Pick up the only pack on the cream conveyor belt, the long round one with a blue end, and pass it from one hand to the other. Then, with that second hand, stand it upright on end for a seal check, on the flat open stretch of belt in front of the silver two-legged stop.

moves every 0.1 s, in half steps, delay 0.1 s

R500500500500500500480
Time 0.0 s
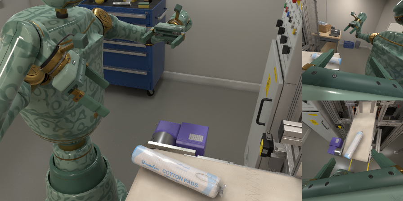C534 R472591394567573510513502401110e405604349 L504593488454507412411502546110e495626589

R507510503502504503500 L502500496501498502500
R520526509506510506500 L507500489504496507500
R536546515508518509500 L514502481507492512500
R549564521513526513500 L519504474510490515500
R555576527511530514500 L522504472513488518500
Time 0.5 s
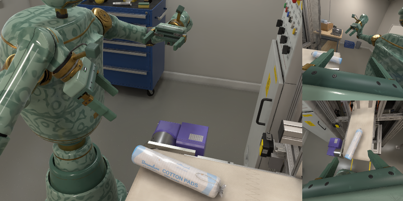C534 R480601396563577507499509400090e411605350 L507594485458508410410492542110e497626587

R554582532510532515500e577528513 L524504471513486518500
R550584537507532512500 L522504472511486517500
R545586540505530511500e568518518 L521506470511488517500
R541588538502530511500e560502516 L521506470513488518500
R537590533498530508500e556496517 L524504471513486518500
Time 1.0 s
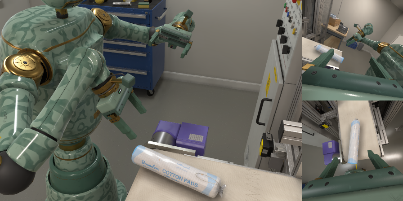C534 R493624406553585494470513406090e430610354 L513595476466512407408473530110e502623583

R537592521497526507500e544502517 L522504472512486519500
R538594507500524507500e532500513 L521504473512488519500
R536586496503518505500e516498506 L519504474511488514500
R532568491502512503500e509500504 L517504478509490511500
R521544492501508502500e507502503 L509502487505494508500
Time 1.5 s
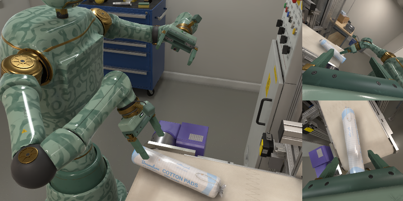C534 R504647407546588484451510413090e438610357 L519596469474517405411457516110e505620579

hold
L500500500500498500500
L498498501
hold
R500500500
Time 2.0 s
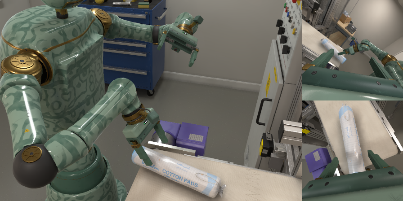C534 R504650407545588484450510414090e438610357 L519596468475518405412455515110e506620579

R502504499
R510522496e498504501
R517540494e502506503
R523550492503500501500e503510505
R525552491e503514505 L500500500
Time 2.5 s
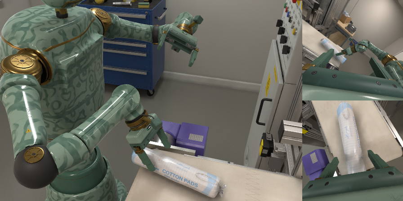C534 R508657405545588484450510414090e438612358 L519597468475518405412455515110e506620579

R522542493e503512505
R512530497e503508505
hold
R500502500
hold
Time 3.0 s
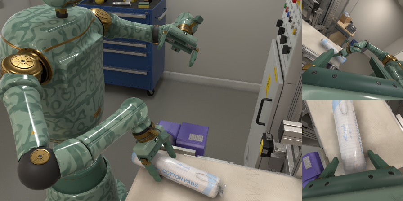C534 R511664404545588485450511414090e439613359 L519596468475518405412455515110e505620579

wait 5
R499498498500500500460
R497498499500500500460
R498498501500500500469
hold
hold
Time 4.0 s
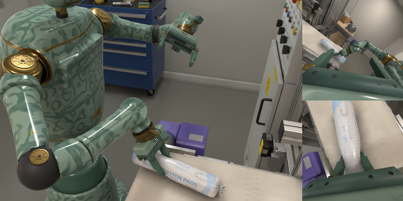C534 R511664404545588485450511414043e439613359 L520596468475518405412455515110e505620579

hold
hold
hold
hold
hold
R500482500498494497500 L508502490504496507480
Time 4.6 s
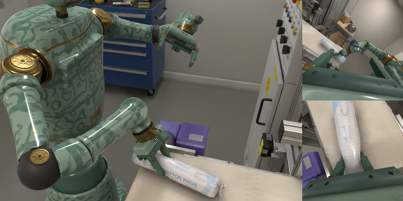C534 R511664404545588485450511414043e439613359 L520596468475518405412455515110e505620579

R503464501496486490500 L515504479510492512500
R506452501493476485500 L524506466515486519500
R508450502492470484500 L529506460518482524500
R510452501492468484500 L533508458519482526500
R510456501492468484500 L532510456520480528500
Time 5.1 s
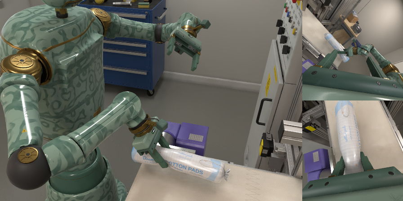C534 R513653404558581491471510405043e434609355 L526598460482526405421439498090e511615572

R510462501494468483500 L532512456520480528500
R511466502493468481500 L530510457519480526500
R511468502493470481500 L530510457519480526500
R511468502491470482500 L531510459519480526500
R510468501492468484500 L529512460519480526500
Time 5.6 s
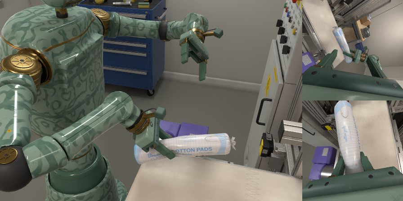C534 R516644405571571503500504400043e426607352 L535601448491539408441423473090e516608561

R508470502494468483500 L528512459519480526500
R508472502494468483500 L527512460519480526500
R511472502493468481500 L525514461519480526500
R511474502491468482500 L523514462519480526500
R508476505492468484500 L520514461519480526500
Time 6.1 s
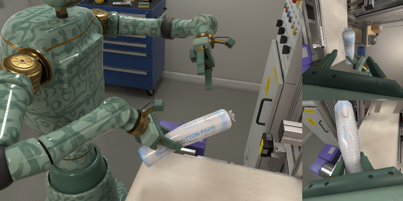C534 R519636405577560521530494405043e419605351 L542605437494552415469418452090e519601547

R506478501494474487500 L516518462519480526500
R503482501496482490500 L511522465519480526500
R503490501498490494500 L506520472514482522500
L502516480511486517500
L498508489
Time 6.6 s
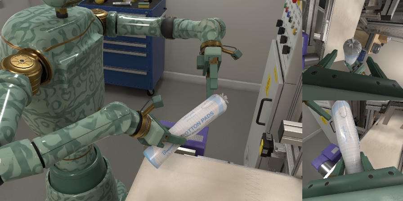C534 R520633406578555530543488411043e417603350 L545610428494563423496422437090e519596534

L498502497504498502500
hold
R498498501
hold
hold
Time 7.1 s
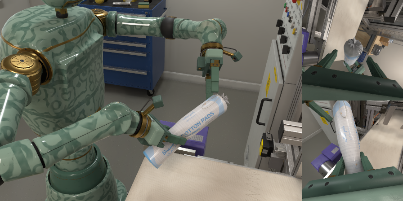C534 R520633406578555530543489410043e417603350 L545611428494564424497423436090e519595533

hold
hold
L498512485498498501500
L494526468496496500500
L491536456494496502500
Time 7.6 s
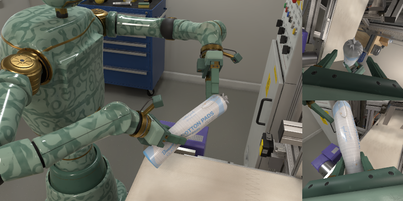C534 R520633406578555530543489410043e417603350 L544614424495563423498423437090e519598531

L493536455495494503500
L494530464
L495520477497496499500
L498510489
L498502497
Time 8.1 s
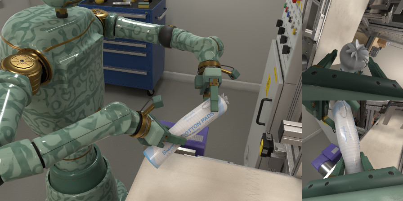C534 R520633406578555530543489410043e417603350 L543621416497561421502421439090e517602525

hold
hold
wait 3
L499498503
hold
hold
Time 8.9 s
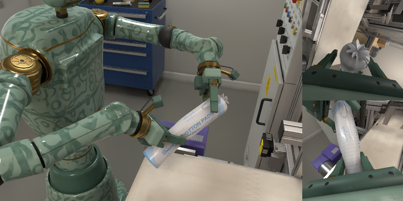C534 R520633406578555530543489410043e417603350 L543621416497561421502421439090e517602525

hold
L500498500500500500460
L498498501500500500460
L498498501500500500466
hold
hold
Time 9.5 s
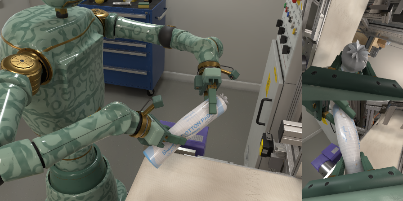C534 R520633406578555530543489410043e417603350 L543621416497561421502421439044e517602525

hold
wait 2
R498500501500500500540
R498500501500500500540
R498498501500500500540
R498498501500500500527
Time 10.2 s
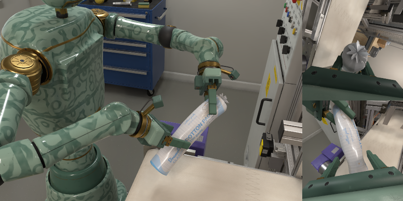C534 R520633406578555530543489410097e417603350 L543621416497561421502421439043e517602525

hold
hold
hold
hold
R481486493
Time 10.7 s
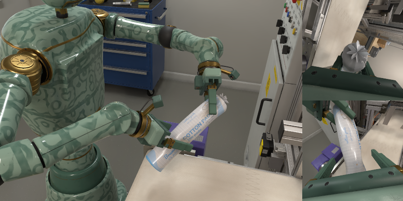C534 R520633406578555530543489410110e417603350 L543621416497561421502421439043e517602525

R460472482 L497496499
R440458472 L494486494502504492500
R428454465 L491474486504508483500
R429464459 L490464480506512475500
R441478459 L489458476507514470500
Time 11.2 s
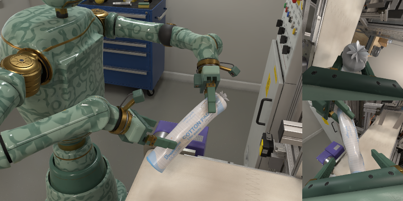C534 R505623398578555530543489410110e398596349 L542616413500563422490423437043e517597522

R458492463 L488456474510514468500
R470498472 L487460473510514468500
R485498484 L489466471509516466500
L490472473507516467500
L488474474506516465500
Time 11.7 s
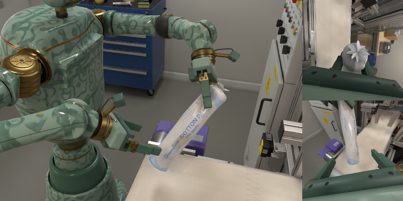C534 R498622392578555530543489410110e387592351 L539606406509568427458436435043e514586513

L488480474508516464500
R498500501 L487484473509516466500
L486490471509516466500
L487496473507514467500
L488500474507514467500
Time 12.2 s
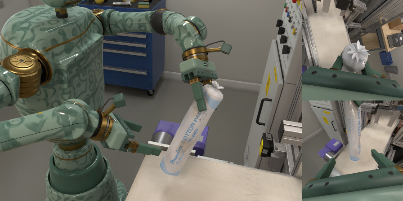C534 R498623392578555530543489410110e387592351 L535603398521569431432459439043e509580506

L488506474509516466500
L487512473509516466500
L489514476508514471500
L490514480506512475500
L493512485504508481500
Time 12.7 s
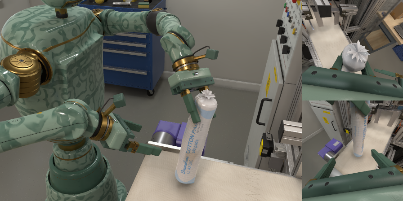C534 R498623392578555530543489410110e387592351 L533607391531567432416485447043e505579500

L494508490503506486500
R498498501 L497502495
L497500499
hold
hold
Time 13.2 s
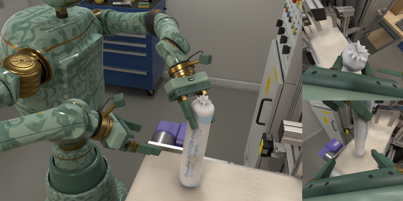C534 R498622392578555530543489410110e387592351 L532608390533566432414491449043e504579499

hold
hold
hold
hold
hold
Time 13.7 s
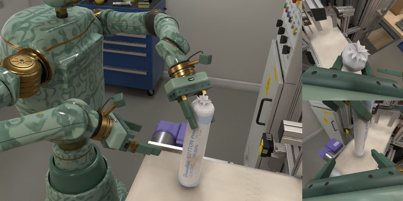C534 R498622392578555530543489410110e387592351 L532608390533566432414491449043e504579499

hold
hold
hold
hold
hold
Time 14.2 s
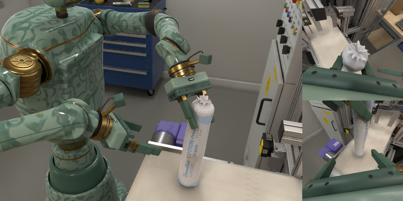C534 R498622392578555530543489410110e387592351 L532608390533566432414491449043e504579499

hold
hold
hold
hold
hold
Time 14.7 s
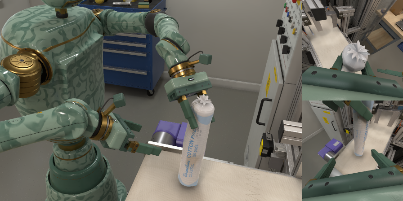C534 R498622392578555530543489410110e387592351 L532608390533566432414491449043e504579499

hold
hold
hold
hold
hold
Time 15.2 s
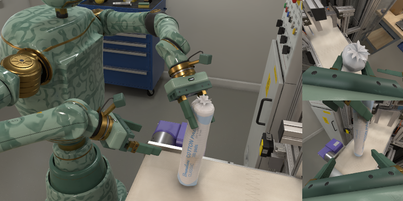C534 R498622392578555530543489410110e387592351 L532608390533566432414491449043e504579499

hold
hold
hold
hold
hold
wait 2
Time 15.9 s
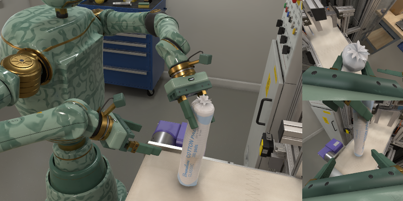C534 R498622392578555530543489410110e387592351 L532608390533566432414491449043e504579499

hold
hold
hold
hold
hold
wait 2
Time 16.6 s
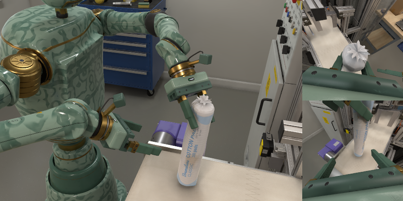C534 R498622392578555530543489410110e387592351 L532608390533566432414491449043e504579499

hold
hold
hold
hold
hold
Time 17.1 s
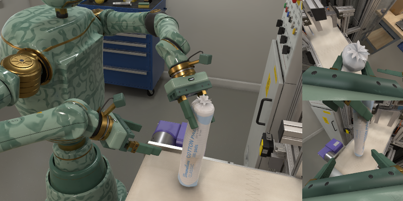C534 R498622392578555530543489410110e387592351 L532608390533566432414491449043e504579499

hold
hold
hold
hold
hold
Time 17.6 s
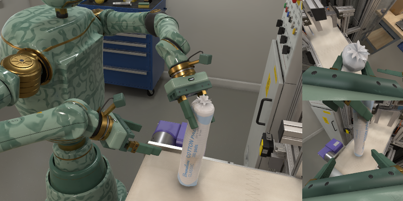C534 R498622392578555530543489410110e387592351 L532608390533566432414491449043e504579499

hold
hold
hold
hold
hold
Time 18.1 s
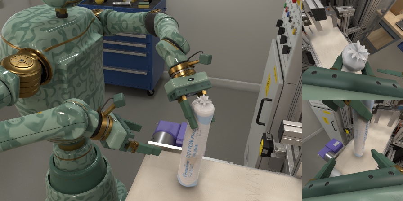C534 R498622392578555530543489410110e387592351 L532608390533566432414491449043e504579499

hold
hold
hold
hold
hold
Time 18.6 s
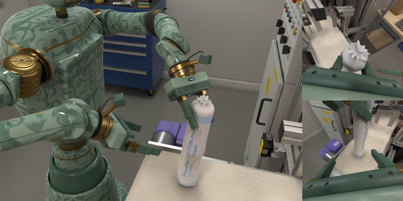C534 R498622392578555530543489410110e387592351 L532608390533566432414491449043e504579499

hold
hold
hold
hold
hold
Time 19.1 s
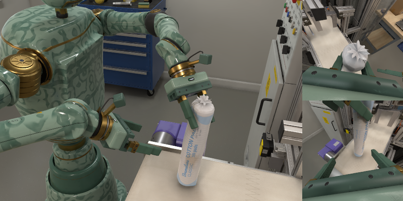C534 R498622392578555530543489410110e387592351 L532608390533566432414491449043e504579499

hold
hold
hold
hold
hold
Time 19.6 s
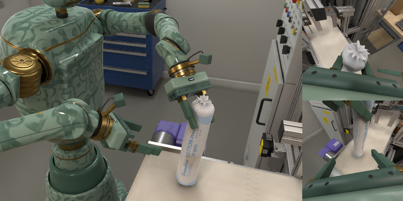C534 R498622392578555530543489410110e387592351 L532608390533566432414491449043e504579499

hold
hold
hold
hold
hold
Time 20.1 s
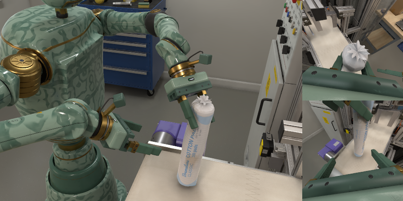C534 R498622392578555530543489410110e387592351 L532608390533566432414491449043e504579499

hold
hold
hold
hold
hold
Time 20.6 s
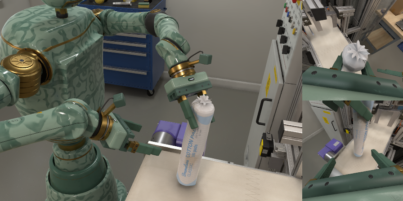C534 R498622392578555530543489410110e387592351 L532608390533566432414491449043e504579499

hold
hold
hold
hold
hold
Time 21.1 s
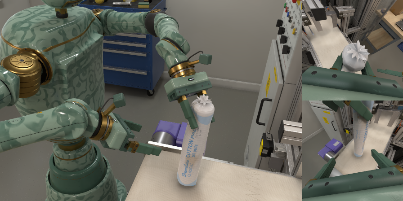C534 R498622392578555530543489410110e387592351 L532608390533566432414491449043e504579499

hold
hold
hold
L500500500500500493500
L500502500500500488500
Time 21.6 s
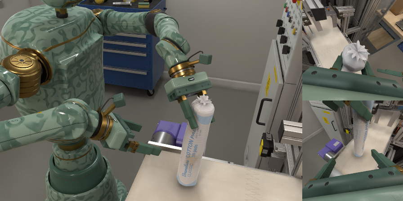C534 R498622392578555530543489410110e387592351 L532608390535565432414493449043e504579499

L500510500499500491500
L501514502
L501514502
L499510503
L498506501
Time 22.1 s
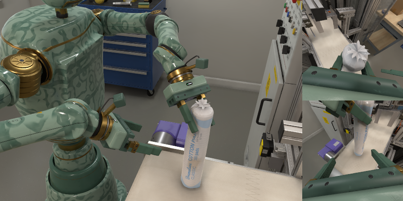C534 R498622392578555530543489410110e387592351 L532611390537563432414496449043e505580499

hold
hold
hold
L498498501500500500540
L498498501500500500540
L498498501500500500540
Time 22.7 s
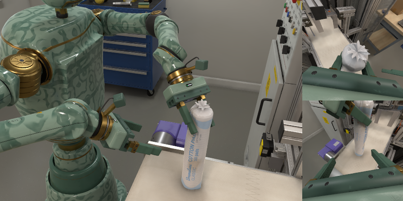C534 R498622392578555530543489410110e387592351 L532612390537563432414496449076e505580499

L500498500500500500534
hold
hold
L498498504
L490486518
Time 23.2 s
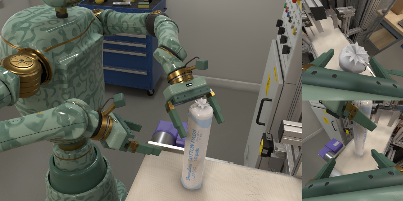C534 R498622392578555530543489410110e387592351 L532611390537563432414496449110e505580499

L482470535
L472450553
L463436566
L459430573
L461432572501500502500
